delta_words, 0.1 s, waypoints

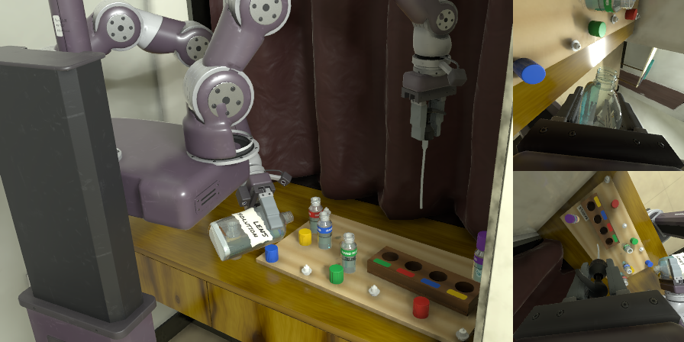R 312 429 1070, -1 100 -1, -89 -1 -45, 30. L -8 644 1075, 28 56 -78, 27 -82 -50, 56. Base. Camera 770, -3 42 91, 100 6 0

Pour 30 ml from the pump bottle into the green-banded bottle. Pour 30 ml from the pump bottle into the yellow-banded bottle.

R tipaway 0 close 7 L left 31 away 11 tipnear 1 ccw 2 tipleft 3 close 9 B500500500
